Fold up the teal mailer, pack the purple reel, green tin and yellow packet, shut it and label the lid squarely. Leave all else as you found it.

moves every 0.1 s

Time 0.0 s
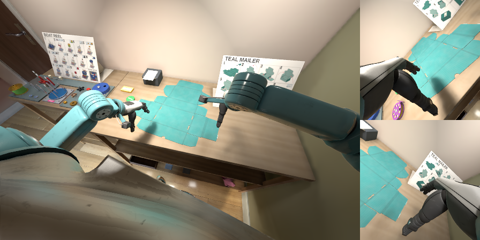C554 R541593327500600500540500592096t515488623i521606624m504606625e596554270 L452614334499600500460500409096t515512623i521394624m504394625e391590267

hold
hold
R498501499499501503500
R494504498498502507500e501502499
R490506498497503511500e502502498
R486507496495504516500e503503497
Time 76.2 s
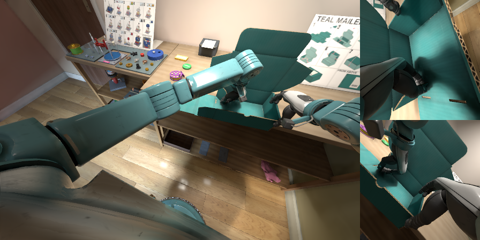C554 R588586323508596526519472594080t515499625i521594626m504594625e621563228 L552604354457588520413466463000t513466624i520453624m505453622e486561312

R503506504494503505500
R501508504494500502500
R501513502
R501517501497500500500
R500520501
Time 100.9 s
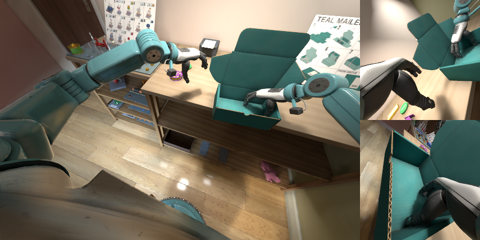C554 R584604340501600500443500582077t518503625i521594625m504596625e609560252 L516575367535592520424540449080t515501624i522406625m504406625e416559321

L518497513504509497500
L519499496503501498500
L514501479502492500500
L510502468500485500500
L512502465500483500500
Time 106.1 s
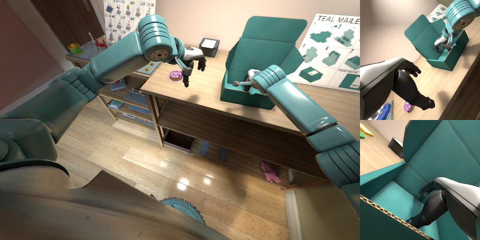C554 R580598372510596528534470589080t515499624i521594625m504594625e589563267 L512570354517597520437526426080t515501624i521406625m504406625e422559324

hold
hold
R505481494 L496506513498492500500t500504500i500496500m500496500
R510461487501499500500 L491511526496485501500t501509500i500491500m500490500
R514452483501498500500 L489514531495482501500t501511499i500490499m500488500
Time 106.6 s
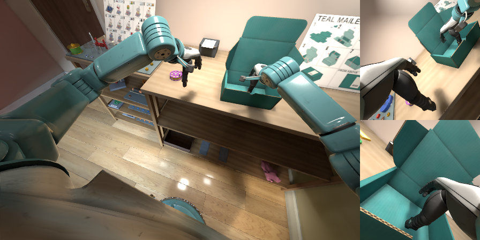C554 R582591370510595529534470589080t515499624i521594625m504595625e593561265 L510572360514597518446523419089t515505624i521401625m504402626e423560324

R515455481501498500500e526482487 L490514531495482501500
R516459477501498500500 L489514532496481501500t500503499i500498499
R519465471501498500500 L490513532496481501500m500499500
R520474464500497500500 L489514531496482501500
R520482458500497500500 L490514531496482501500
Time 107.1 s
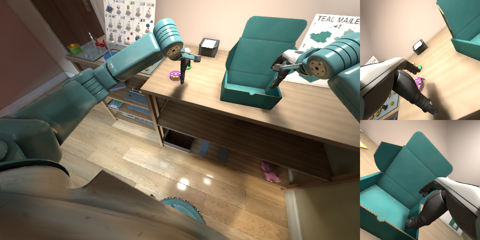C554 R592570354509595531529468590081t515499624i521594625m504595625e608555255 L504580378507599513479514403096t515512623i521398626m504393626e429561325

R518489454500497500500 L489514531496482501500
R516492452500497500500 L490513531496482501500
R514492451499497500500e525495457 L489513531496482501500
R512491451499497500500e522491455 L489513531496482501500
R512491451499497500500 L489514532496482501500
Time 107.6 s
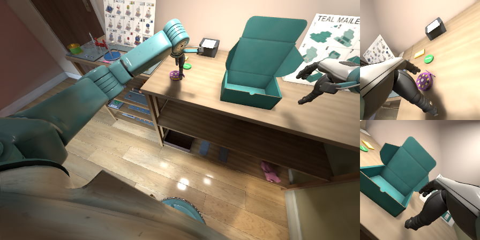C554 R600564328508594532524467591081t515499624i521594625m504595625e622553232 L498588394502600505511505401096t515512623i521399626m504393626e440560326

R513491451499497501500 L489513532496482501500
R514493452500497501500 L489514532496482501500
R516494452500497500500 L491512530497483501500
R517494451500497500500 L494508518499489501500
R517494451500497500500
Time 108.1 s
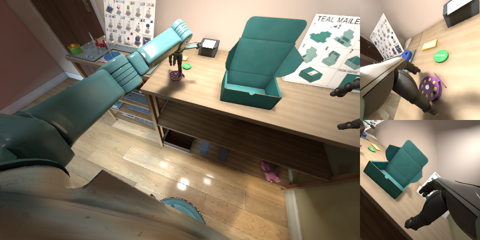C554 R608561302507594533519467592081t515499624i521594625m504595625e628546203 L493594407500600499537499407096t515512623i521399626m504393626e456553327

R516493452501497500500
R515492456501497500500
R510494472
R504498490
hold
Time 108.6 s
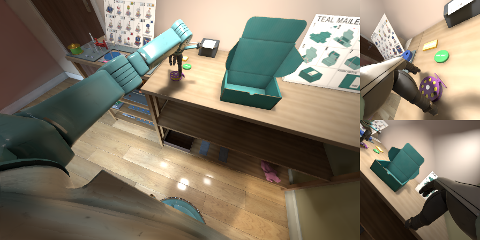C554 R613558287506594534516465592081t515499624i521594625m504595625e623532178 L493594407500600500537500407096t515512623i521399626m504393626e456553327

hold
L500499500
hold
R500500500
hold
L500501500t500493502i501500500m500503500
L500507500500498500500t500490502i500502500m500505500
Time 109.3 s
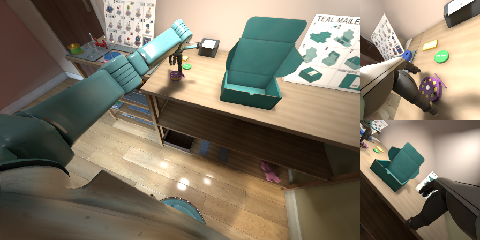C554 R613558287506594534516466593081t515499624i521594625m504595625e623533178 L493593407500600500537500407096t515511623i521399626m504394626e456553327

L499513500499496500500t500492501i500502500
L499516500500495500500t500495500i500500499m500504500
L499516500500495500500t500497500m500505500
L498517500500494500500t499496500i500496498
L498516500500495500500i500491498m500505500
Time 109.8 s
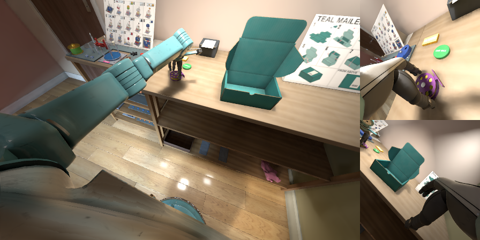C554 R613558287506594534516466593081t515499624i521594625m504595625e623533178 L492601407500600499545499411082t515501625i521405627m504402625e460554326

L499510500500497500500t500496500m500505500
Lt500497500m500505500
Lt500497500m500505500
Lt500497500m500505500
Lt500497500m500505500
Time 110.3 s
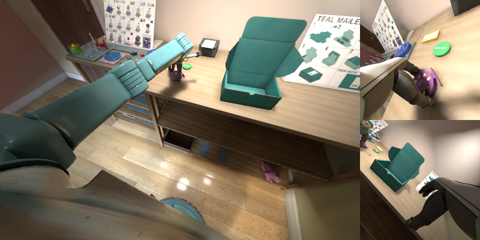C554 R613558287506594534516466593081t515499624i521594625m504595625e623533178 L492604407500600499547500412077t515496625i521398626m504409625e461555325

Lt500497500m500505500
Lt500497500m500505500
Lt500501500m500500499
Lt500495500i500502501m500501500
L500498500t500488500i500506502m500503500
L500486500t501484499i500509502m500506499
L500474500m500507499
